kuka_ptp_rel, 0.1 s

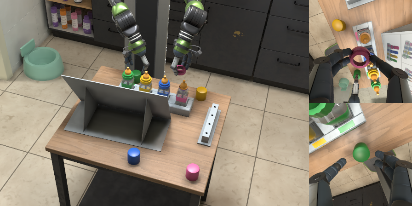R joints -29 -4 82 24 -45 141, 419 5 82, 0 -1 -100, -56 -83 1, 65, tips 0 -42 145, 12 41 147, -12 41 147. L joints 3 7 92 24 -68 141, 559 208 204, -3 1 -100, 84 -55 -3, 41, tips 0 29 144, 12 -28 146, -12 -30 147. Torso joints 844. Base. Camera 1981 179 1299, -74 -4 -68, -9 99 4

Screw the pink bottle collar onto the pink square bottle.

R: PTP_REL {A1 -0.01, A2 -0.03, A3 0.05, A4 -0.02, A5 0.00, A6 0.02}
L: PTP_REL {A1 0.03, A2 0.50, A3 -1.71, A4 -1.40, A5 1.97, A6 2.20}
L: GRIP(26.1)
